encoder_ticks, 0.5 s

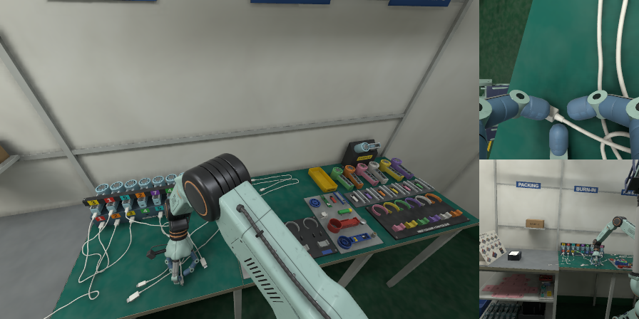R joints -17 49 88 21 60 28, 398 221 6, -46 23 -86, 77 -37 -51, 19, tips 0 -18 133, 15 8 132, -15 8 132. Torso joints 266. Base. Camera 50 169 731, 71 -38 -59, -47 -88 0
1859,2606,3046,2289,2732,2369,19,0,-18,133,15,8,132,-15,8,132,266,0,0,2048

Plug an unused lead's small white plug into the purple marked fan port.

1858,2607,3048,2290,2734,2369,15,0,-13,133,12,7,133,-11,7,132,266,0,0,2048
